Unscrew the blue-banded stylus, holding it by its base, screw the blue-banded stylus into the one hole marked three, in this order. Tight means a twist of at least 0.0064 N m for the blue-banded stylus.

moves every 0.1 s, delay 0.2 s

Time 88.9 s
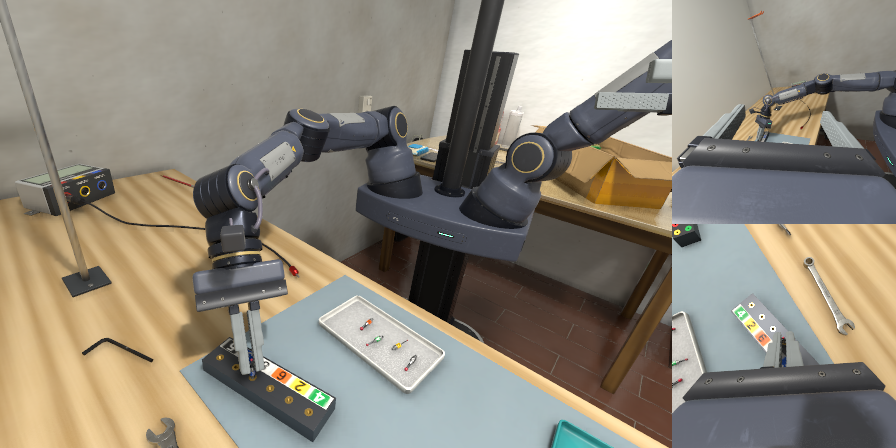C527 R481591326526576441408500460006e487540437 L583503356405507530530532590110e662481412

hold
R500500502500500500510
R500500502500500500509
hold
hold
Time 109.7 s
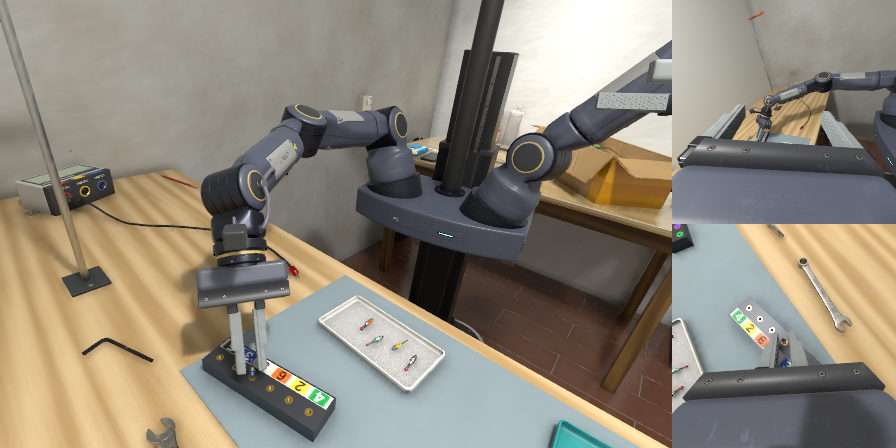C527 R481590326517577438404500473014e486539438 L583503356405507530530532590110e662481412

R500500501500536500500
R499499502500536500500
R498498502499536500500
R498498502499540500500
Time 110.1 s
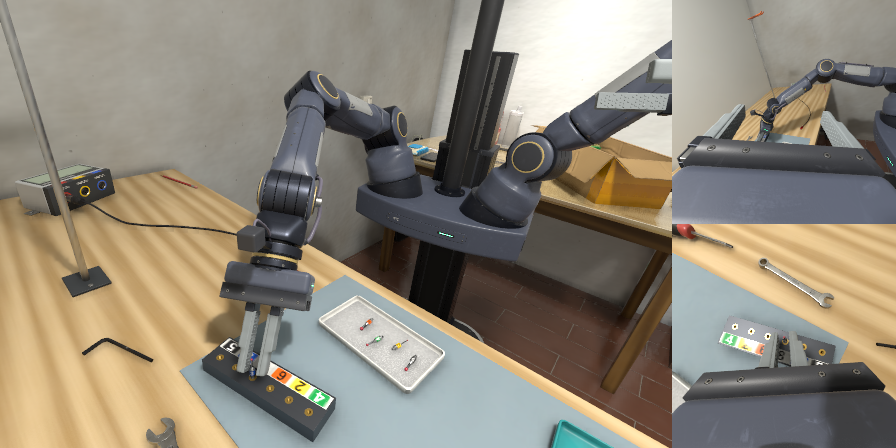C527 R481591326481577439404500529014e495520436 L583503356405507530530532590110e662481412

R498498502500543500500
R499498501500538500500
R500499502500530500500
R500500503500521500500
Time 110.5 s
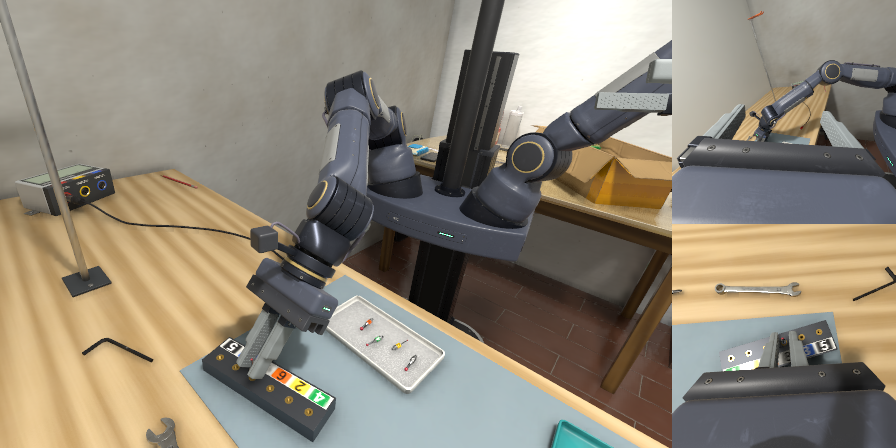C527 R480591326453576456431500573014e511520428 L583503356405507530530532590110e662481412

R501500503500510500500
R500499503500503500496
hold
hold
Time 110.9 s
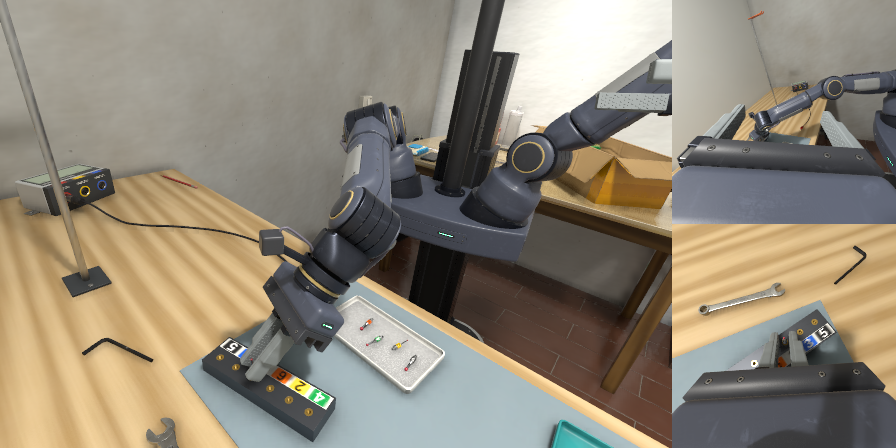C527 R480590326444577469452500588014e521533422 L583503356405507530530532590110e662481412

hold
hold
R500499501500500500497
hold
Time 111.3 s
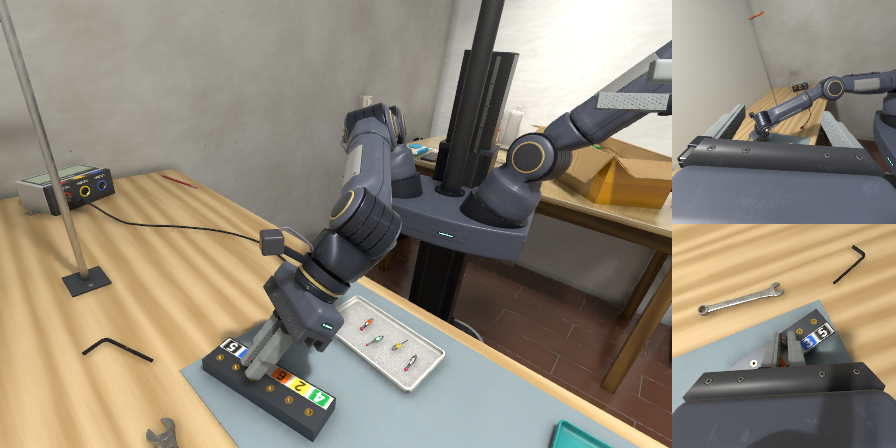C527 R480591327444577469452500588010e521533422 L583503356405507530530532590110e662481412

R500499502500500500497
hold
hold
R500499501499494500506
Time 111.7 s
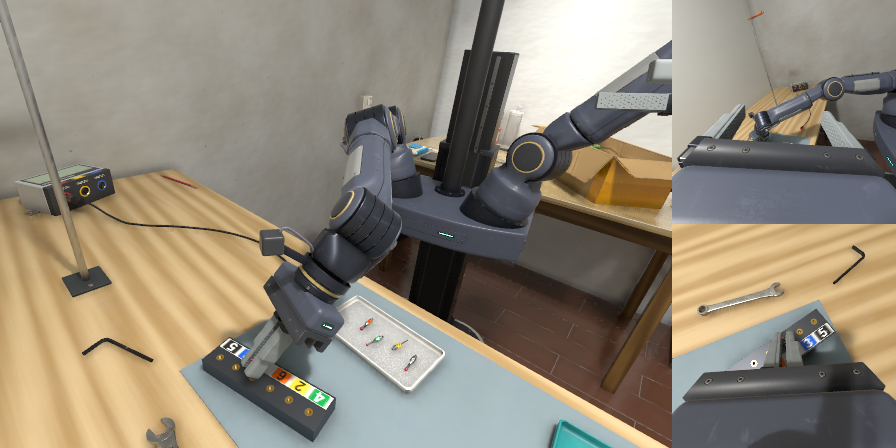C527 R480591327443577469452500588006e521534422 L583503356405507530530532590110e662481412

R500499501500483500500
R500500501500473500500e474463516
R500500501500467500500
R500500501500465500500
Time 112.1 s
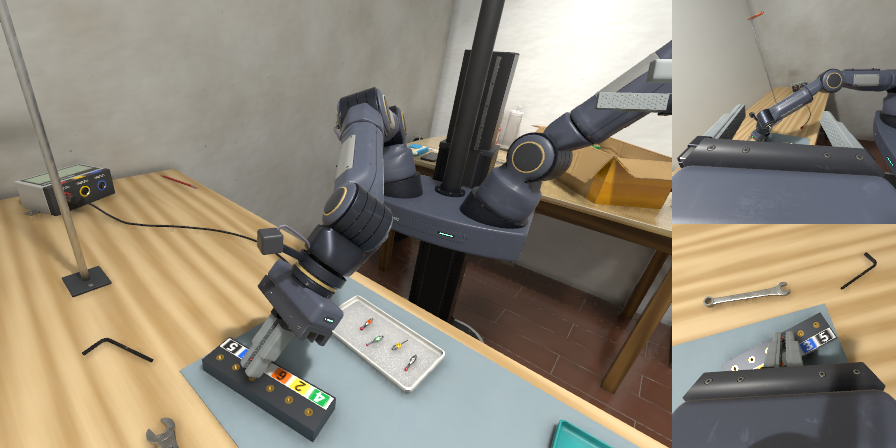C527 R480591326452576457433500574006e514522427 L583503356405507530530532590110e662481412

R501500501501464500500
R502500501501464500500
R501500501500464499500
R501500501500466499500
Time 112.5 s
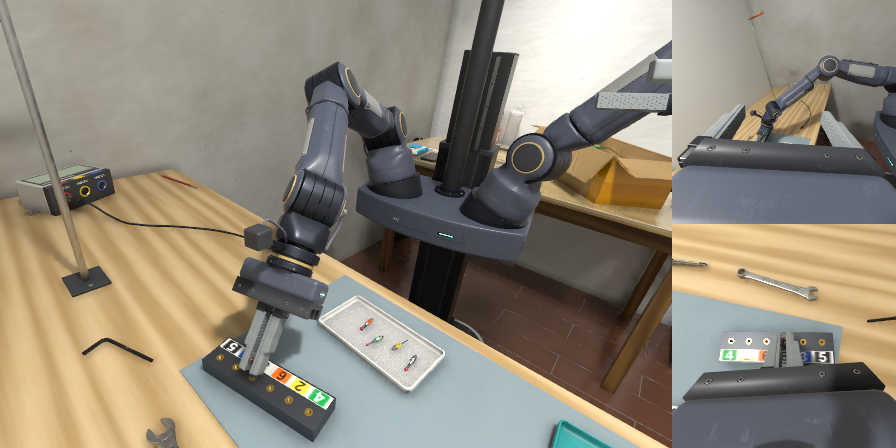C527 R481591326477577440407499536006e501518434 L583503356405507530530532590110e662481412

R501499501500465500500
R501499501499467500500
R500499501499470500500
R500500502500477500500
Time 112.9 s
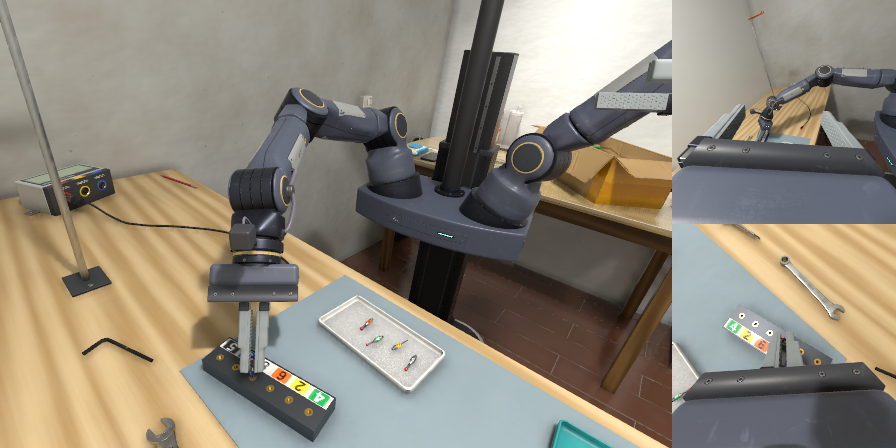C527 R481590326510577437401500484006e485531440 L583503356405507530530532590110e662481412

R501500502500488500500
hold
hold
hold
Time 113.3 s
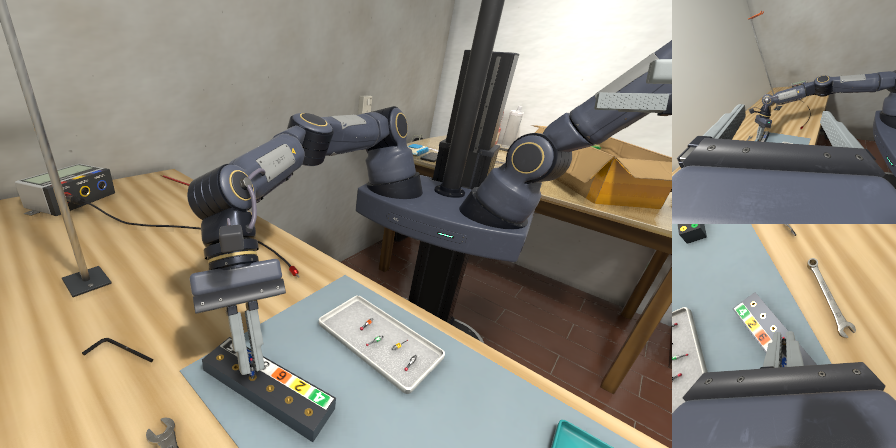C527 R481590326527577442409500458006e489542435 L583503356405507530530532590110e662481412

R500499502
hold
R499498502
R500497502
R500497502
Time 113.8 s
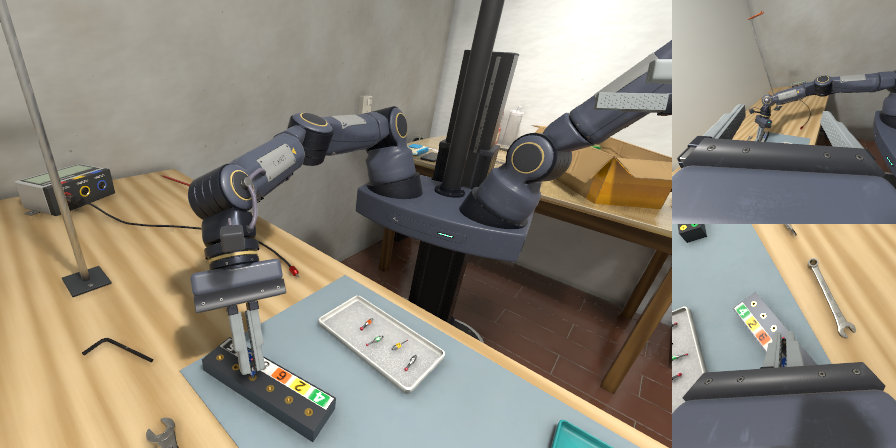C527 R481590326527577442409500458006e489542435 L583503356405507530530532590110e662481412

hold
hold
hold
hold
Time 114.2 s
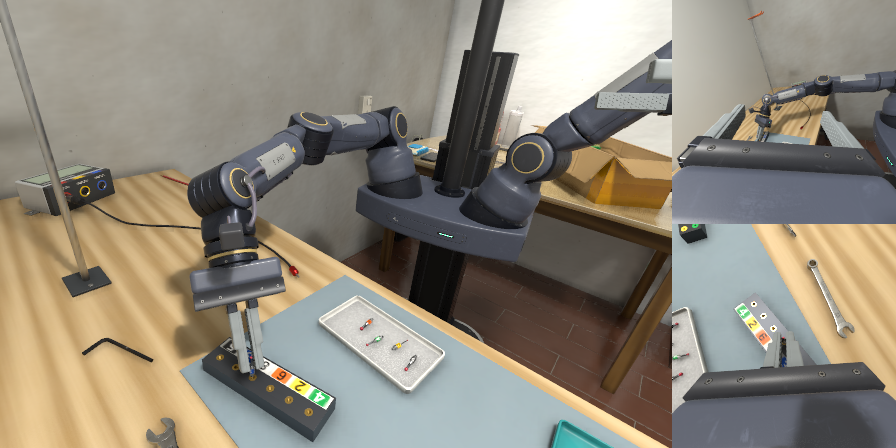C527 R481590326527577442409500458006e489542435 L583503356405507530530532590110e662481412

hold
R497495503
R493491505
R489492508
R488496509
R489502508
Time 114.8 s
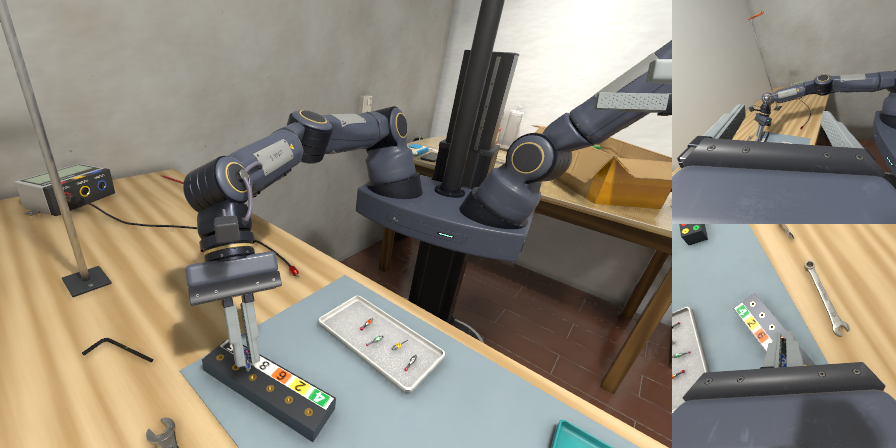C527 R479588327527577442409500458006e489541436 L583503356405507530530532590110e662481412

R492506506
R496505504
hold
hold
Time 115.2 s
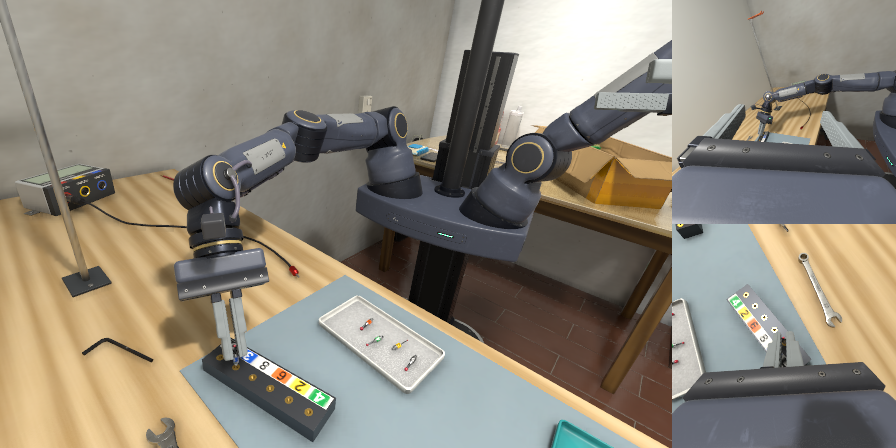C527 R475589330527577442409500458006e486541438 L583503356405507530530532590110e662481412

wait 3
R500500502
R500501502
R500501501
R500501501
R501502502
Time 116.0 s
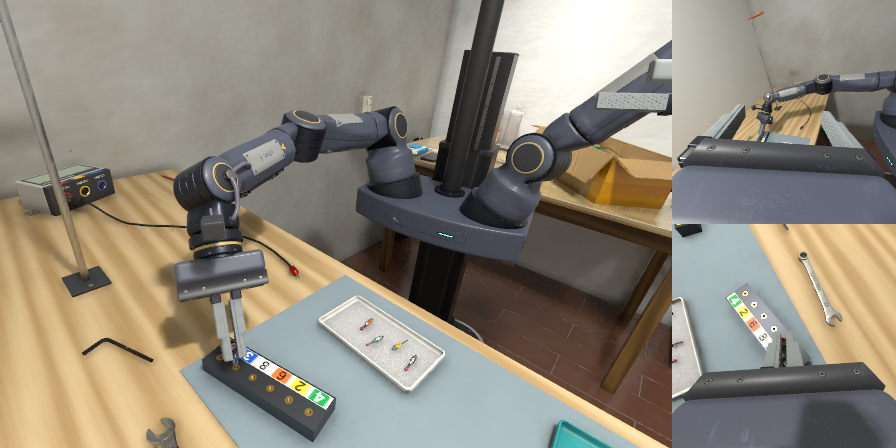C527 R475590330527577442409500458006e486542438 L583503356405507530530532590110e662481412

R500502502499501500500
R500500501500506500500
R499500501501514500500
R499500501500522500500e488475514
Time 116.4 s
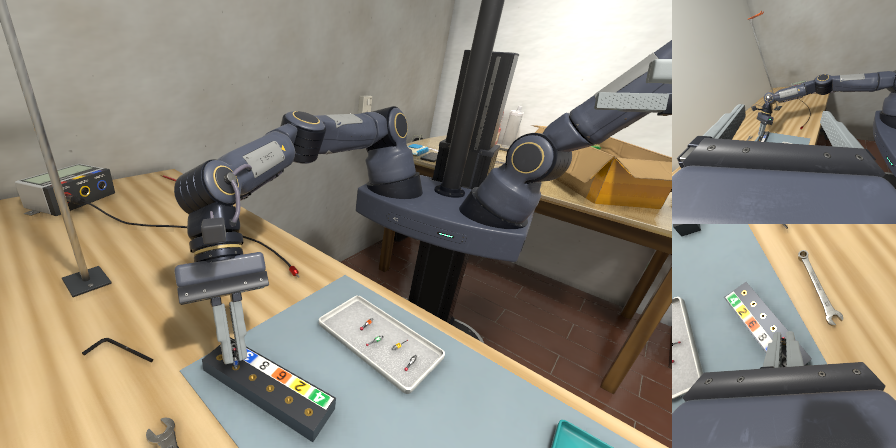C527 R475590330527576441409500459006e485542439 L583503356405507530530532590110e662481412

R499500502499528500500
R499500502500531500500
R500501502501531499500
R500501502501531499500
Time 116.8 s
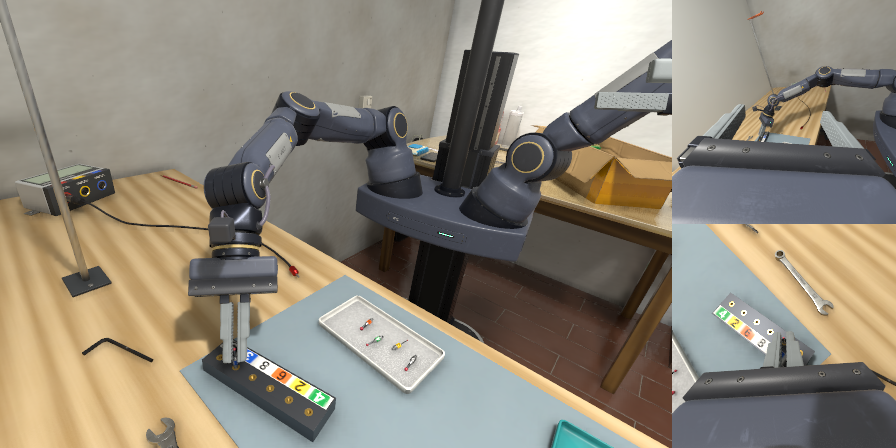C527 R475591330503576435400499495006e483527444 L583503356405507530530532590110e662481412

R500500502500531499500 L500499501
R500500502500531499500
R499499503501532499500
R499499503501532500500e542505478
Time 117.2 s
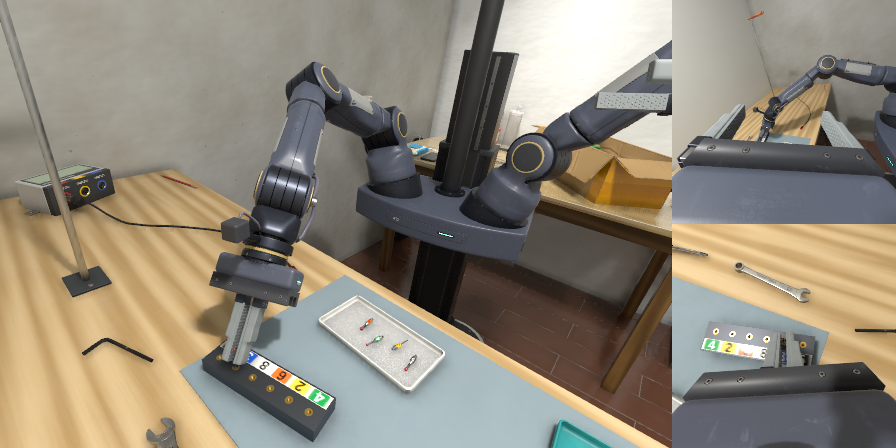C527 R474591330474576441408500540006e498516436 L583503356405507530530532590110e662481412

R499498503500531500500
R499498502500531500500
R499498502500529500500
R500498502499519500500 L499499502
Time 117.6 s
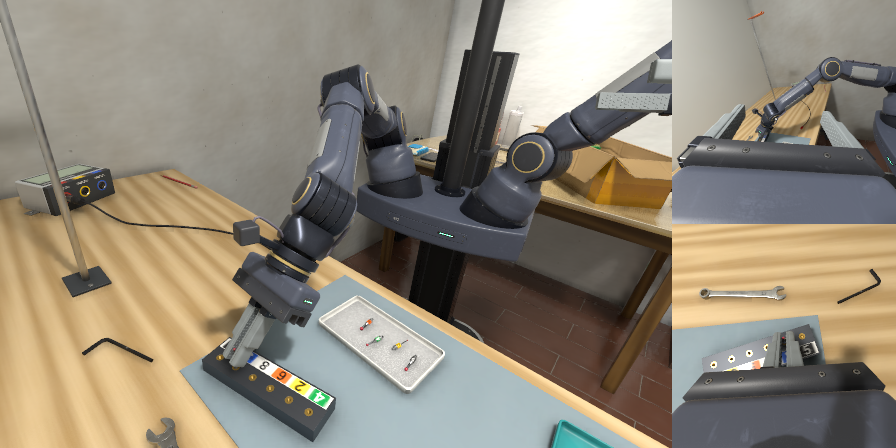C527 R474591330450577459437500578006e513522427 L583503356405507530530532590110e662481412

R500498502499507500500
hold
hold
R500497502
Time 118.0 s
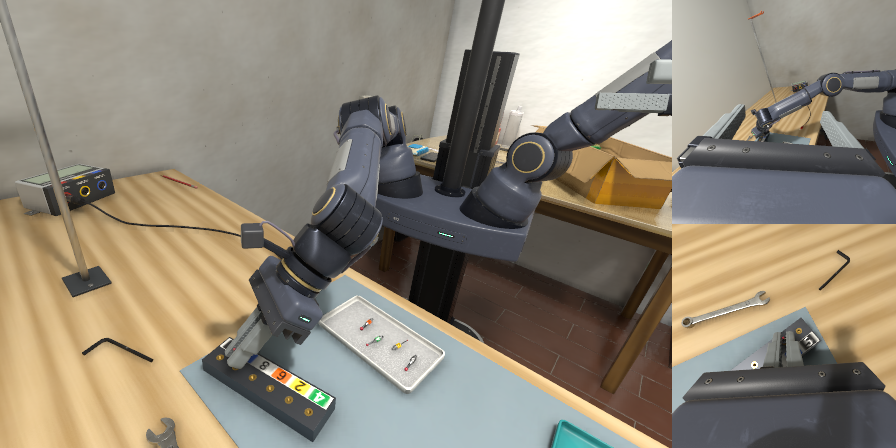C527 R474591330442577472456500590006e518530423 L583503356405507530530532590110e662481412

R500496502
hold
hold
hold
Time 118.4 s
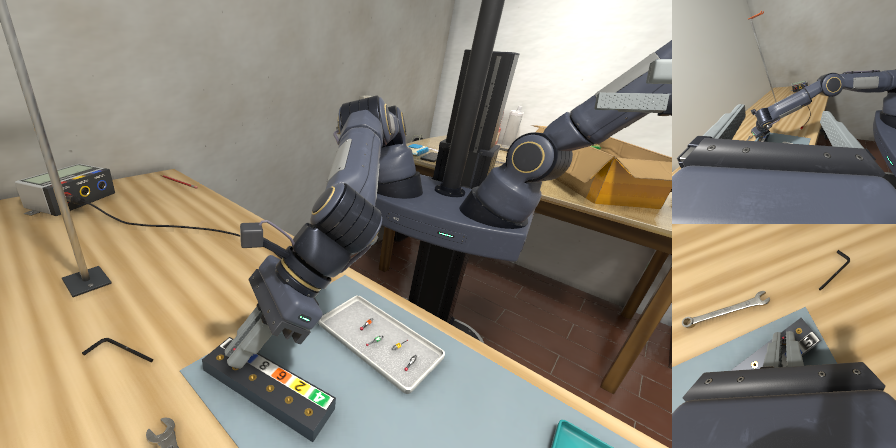C527 R474591330443577472456500590007e518530423 L583503356405507530530532590110e662481412

R500497502500501501510
R500498502500501501508
R500498502499500500500
hold
R500499502500500500500
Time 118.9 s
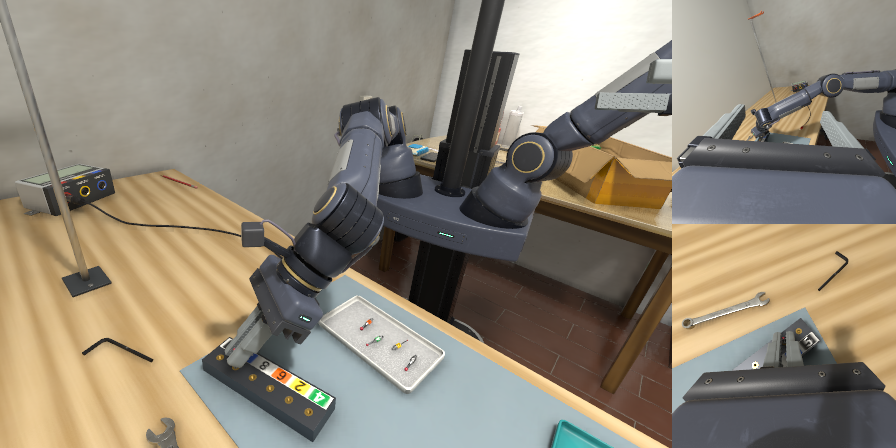C527 R474590330442576472457500590006e518531423 L583503356405507530530532590110e662481412

hold
R500501501500493500500
R500501501500482500500
R499500502500472500500
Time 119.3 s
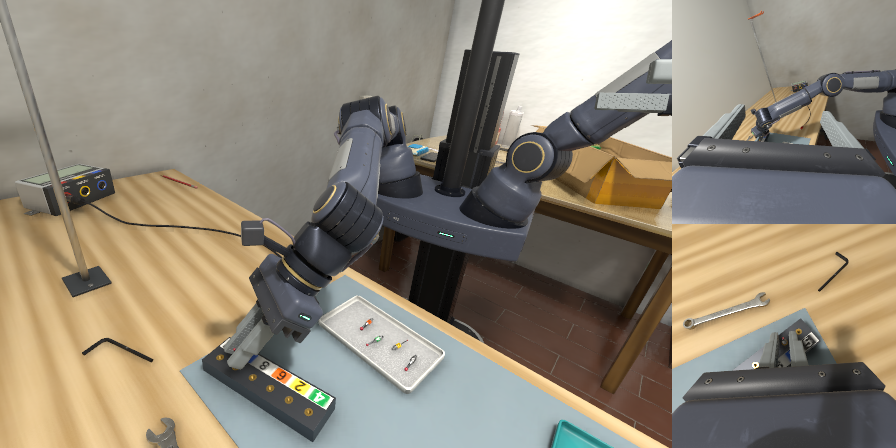C527 R474590330442576471456500590014e518530423 L583504356405507530530532590110e662481412

R501500501500462500500
R502500501500458499500
R501500501500459499500
R501499500500463500500
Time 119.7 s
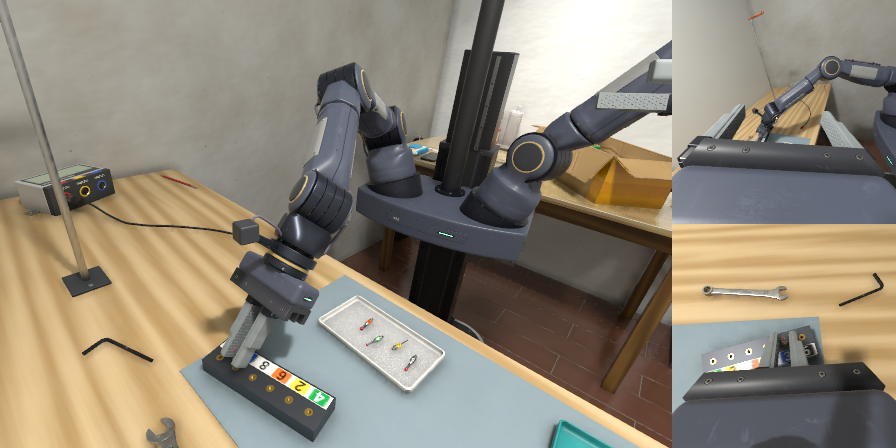C527 R474591330461577449420499560014e507517431 L583503356405507530530532590110e662481412

R501498500500464500500
R501498501499464499500
R499499502499464499500
R499500502500468499500
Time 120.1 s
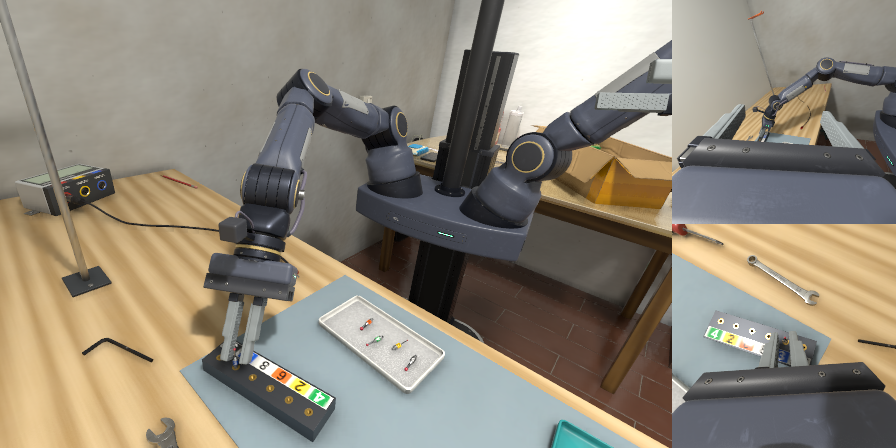C527 R475590330494577436400499508014e487522442 L583503356405507530530532590110e662481412

R500500501500472500500
R502500501499479500500
R502500502499490499500
R500499502500497500496
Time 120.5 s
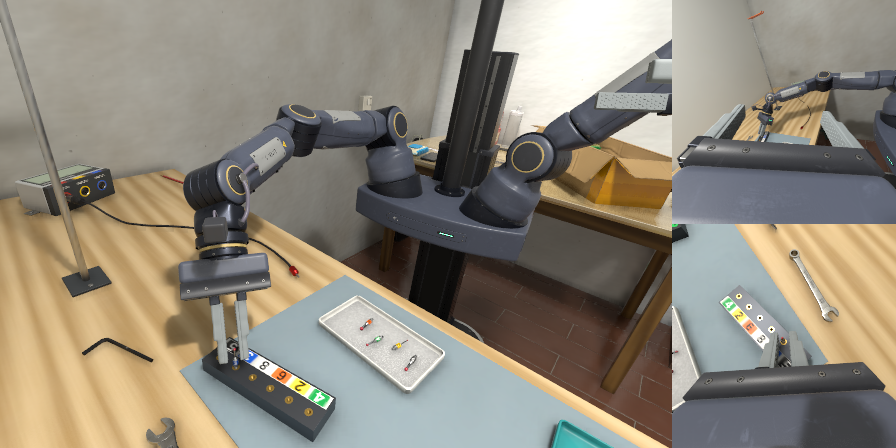C527 R475590330525577441408500460014e484541439 L583503356405507530530532590110e662481412

R500499502
hold
R500499502500500500497
hold
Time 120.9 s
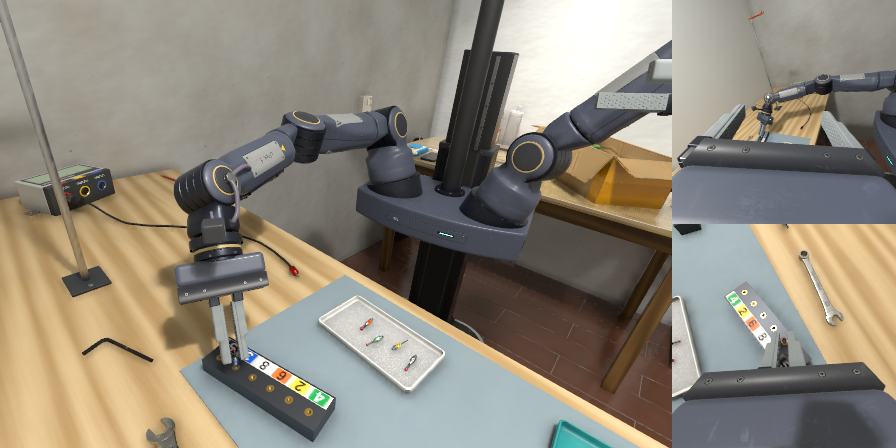C527 R475591330527577442409500458010e486542438 L583503356405507530530532590110e662481412

R500499502500500500497
hold
hold
R500498501500505500506
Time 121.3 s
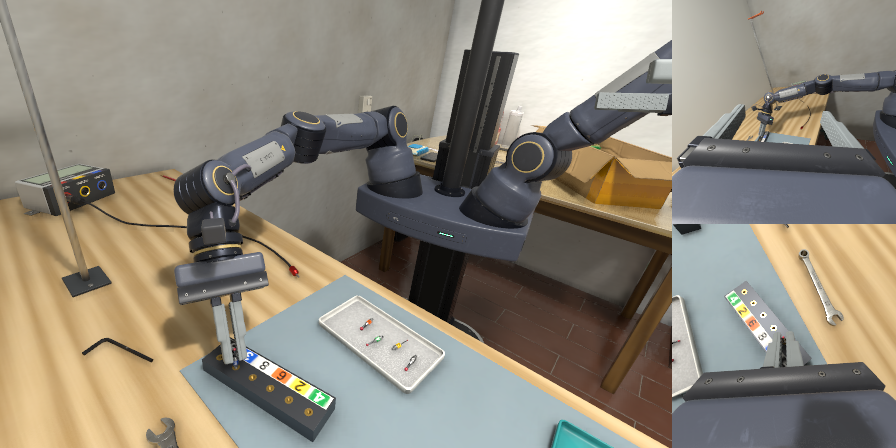C527 R475591330527577442409500458006e486542438 L583503356405507530530532590110e662481412

R499498501500516500500
R499499501499525500500e485472517
R499499501499531500500
R499499501500533499500
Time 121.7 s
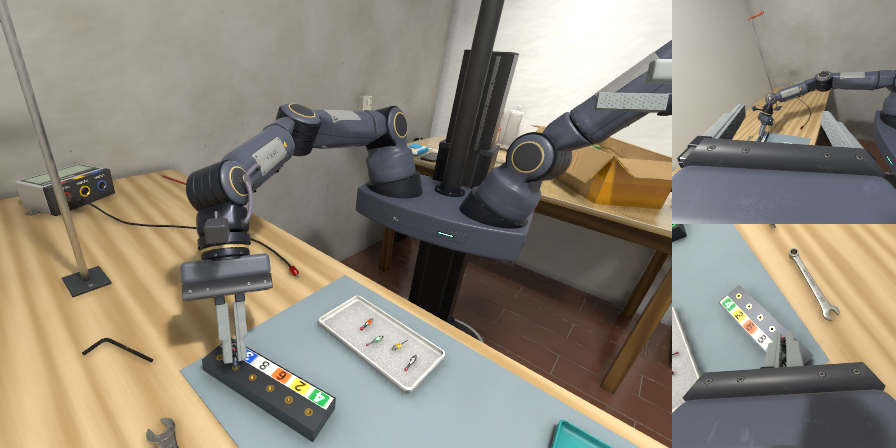C527 R475591330513577437402499478006e481535443 L583503356405507530530532590110e662481412

R500499501500534499500
R499500502500535499500
R499500502500536499500
R499500502500538499500
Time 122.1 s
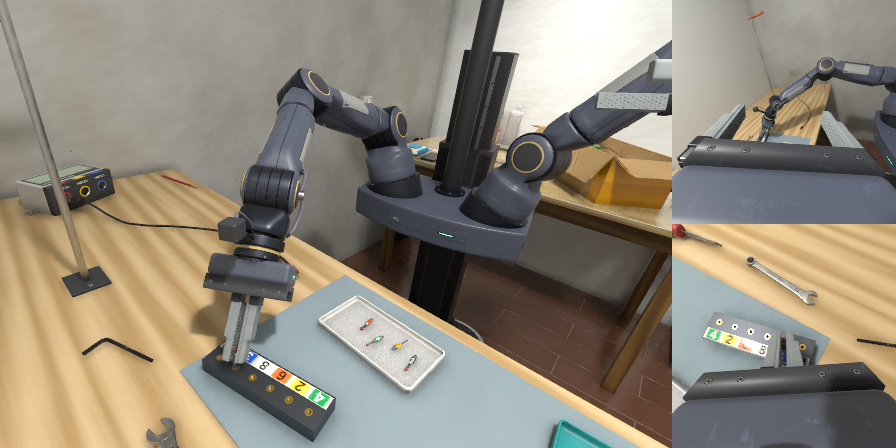C527 R475591330485576437403499522006e487522442 L583503356405507530530532590110e662481412

R499499502500538499500
R498499502500538500500
R498499502500534500500
R499499502499529500500
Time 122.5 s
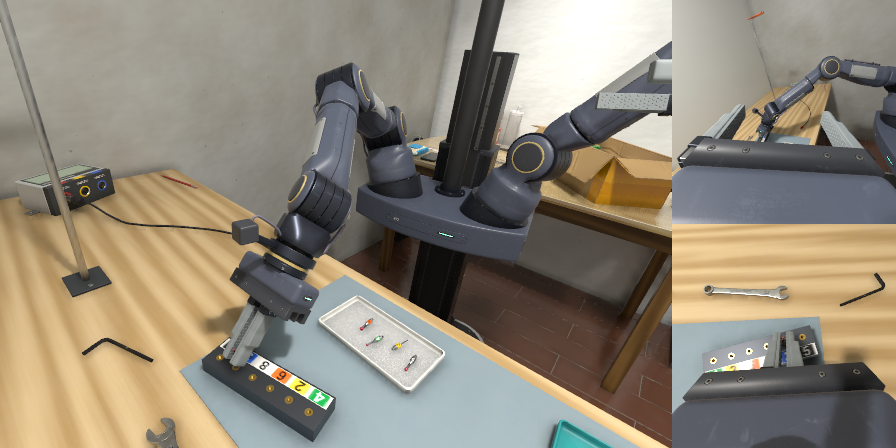C527 R474591330454577455429500571006e506517431 L583504356405507530530532590110e662481412

R500499502499518500500
R500499502
hold
hold
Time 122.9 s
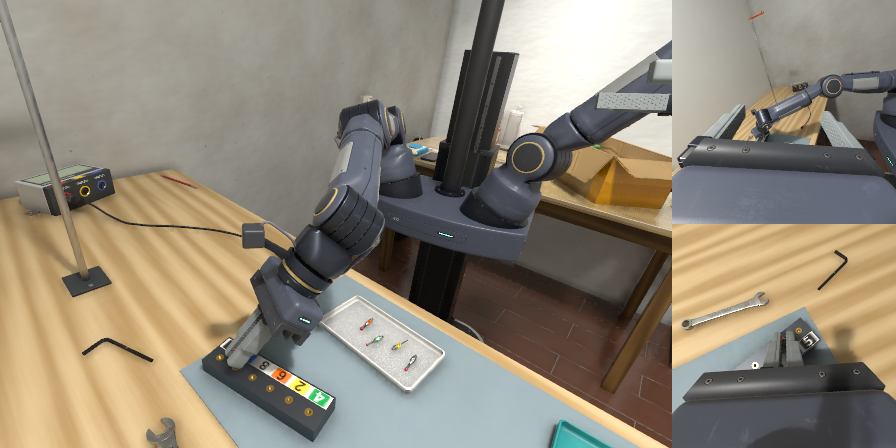C527 R474591330441576474459500591006e518532423 L583503356405507530530532590110e661481412

R500499502500500500510
R500499502500500500508
hold
hold
R500500502500496500500
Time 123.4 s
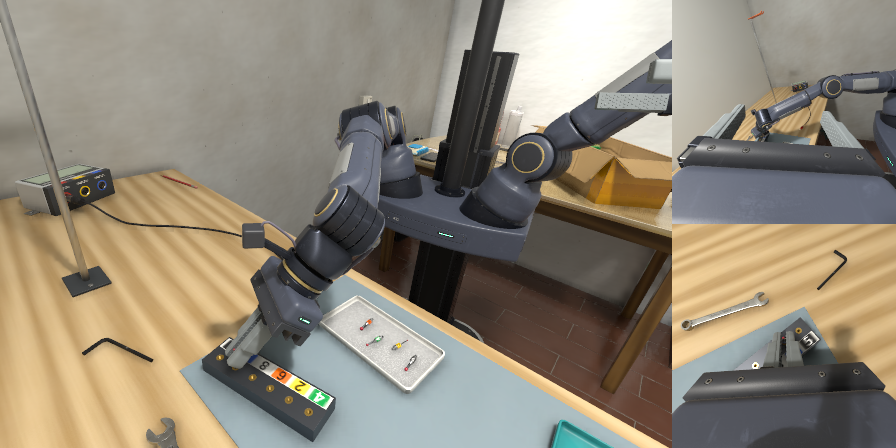C527 R474590330441576473459500591017e518532423 L583503356405507530530532590110e662481412

R499500501500486500500e488474509
R499498501500478500500
R500499502500468499500
R502500501500459499500
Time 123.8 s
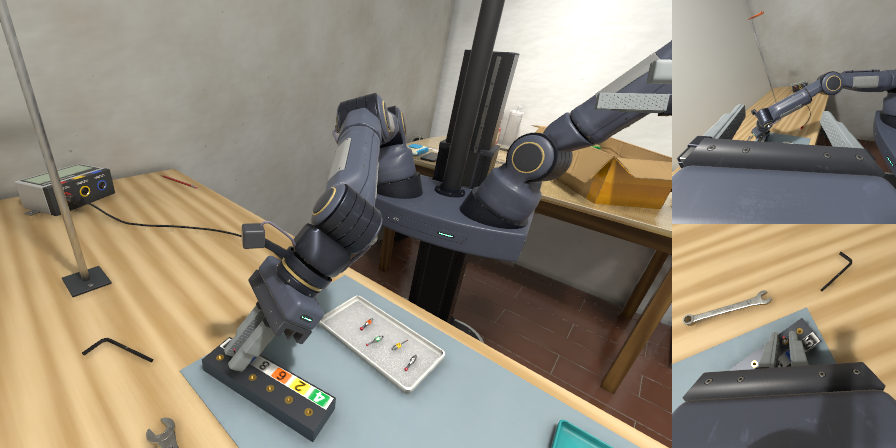C527 R474591330445576465446499584014e514523427 L583504356405507530530532590110e662481412

R501499501500457499500
R502499500500461499500
R501499500499463500500
R501498500499464500500
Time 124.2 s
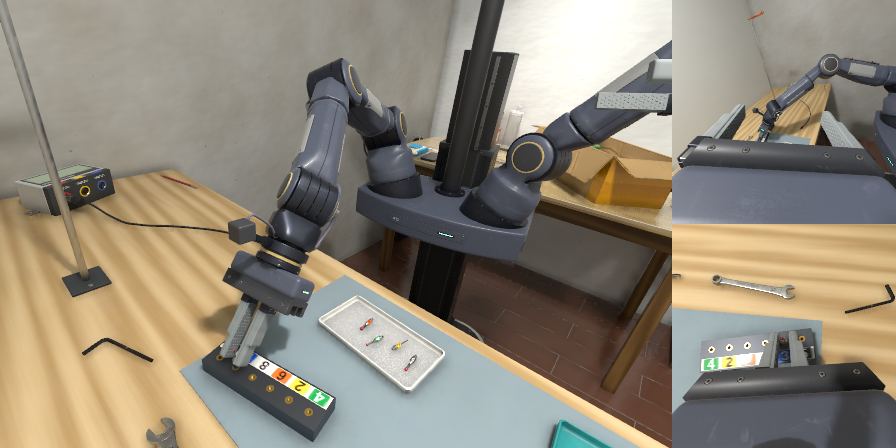C527 R474591330473577442409499541014e494518438 L583503356405507530530532590110e662481412

R500498501499464499500
R499499502500467499500
R500500501500471499500
R501500501500473500500
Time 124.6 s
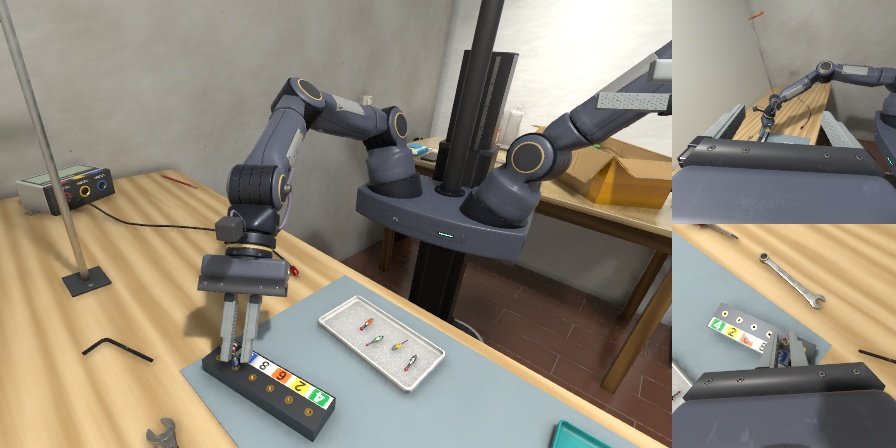C527 R475590330507577436401499489014e481533444 L583503356405507530530532590110e662481412

R501500502499482500500
R501500503499493500496
hold
R499499501500500500500
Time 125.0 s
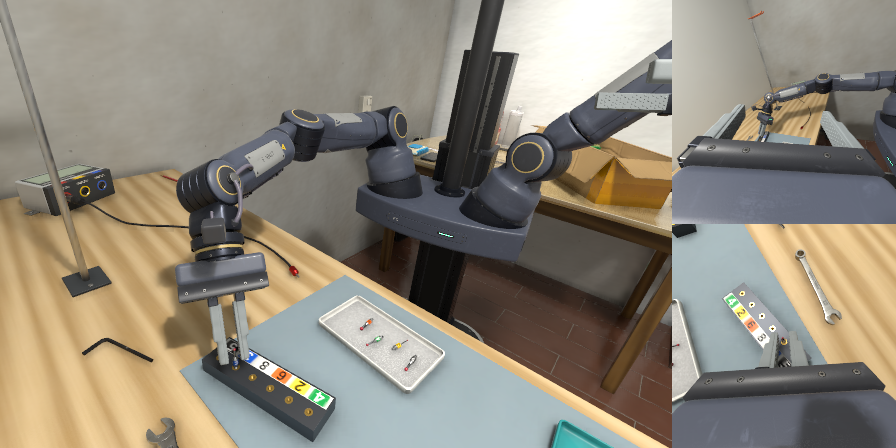C527 R475591330526577441409500459014e485542439 L583504356405507530530532590110e662481412

R500499501
R501499501500500500497
R500499502
R500499502500500500497
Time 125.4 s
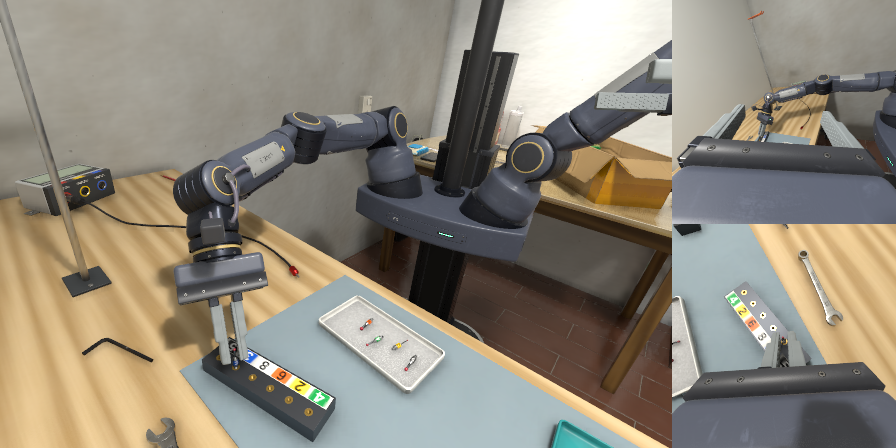C527 R475591330527576441409500458007e486542438 L583503356405507530530532590110e662481412

hold
R500499502500501500500
R499499501500509500506
R499499501500520500500
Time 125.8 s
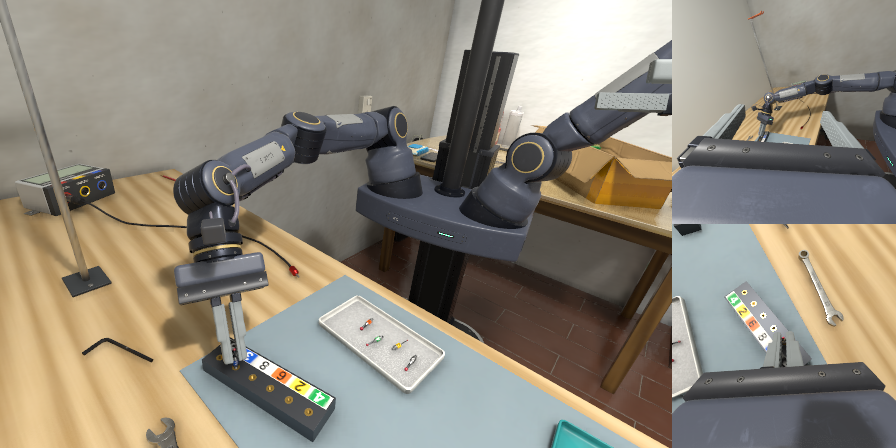C527 R475591330527576441409500458006e485542438 L583503356405507530530532590110e662481412

R499499501500528500500e490468514
R499499502500532500500
R499500502500534500500
R499500502500535499500
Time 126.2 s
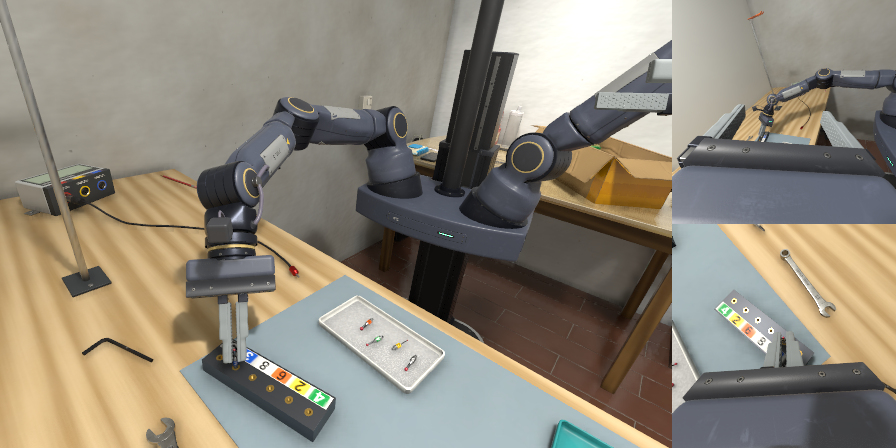C527 R475591330507577436401499489006e482529444 L583503356405507530530532590110e662481412

R499500502500535499500
R499500502500536499500
R499499502500538499500
R499499502500539499500
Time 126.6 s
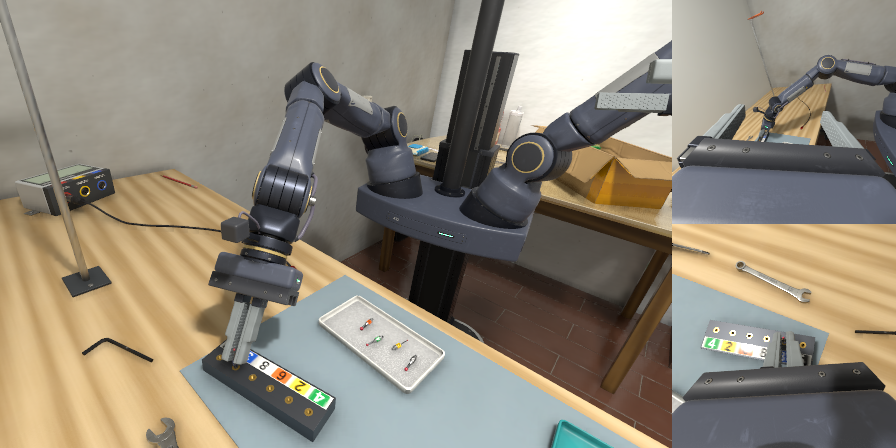C527 R474591330478576439406499534006e493518439 L583503356405507530530532590110e662481412

R499499502500537500500
R499499502499531500500
R499499502499525500500
R500499502500513500500
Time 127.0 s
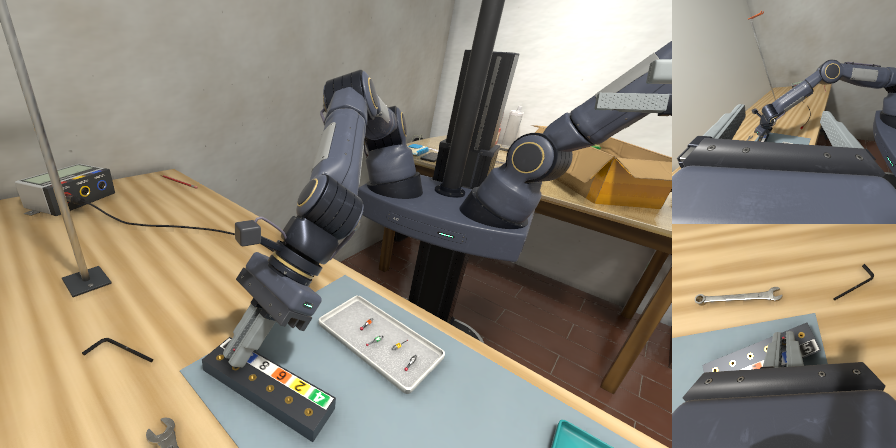C527 R474591330449577461439499579006e512522428 L583503356405507530530532590110e662481412

R500499502
hold
hold
R500499502499500500510
